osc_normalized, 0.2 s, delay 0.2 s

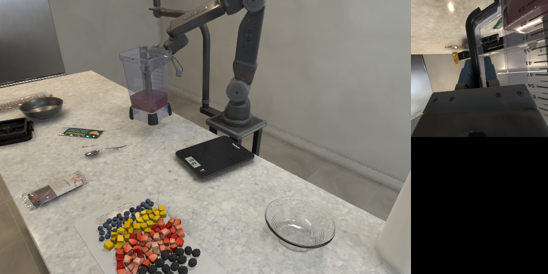R 241 -292 196, 70 -36 -61, 48 87 4, 22. Camera 831 680 526, -60 -63 -50, -73 69 1

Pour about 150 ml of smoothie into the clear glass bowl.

[0.129, 0.053, 0.062, -0.027, 0.012, 0.077, 0.99]
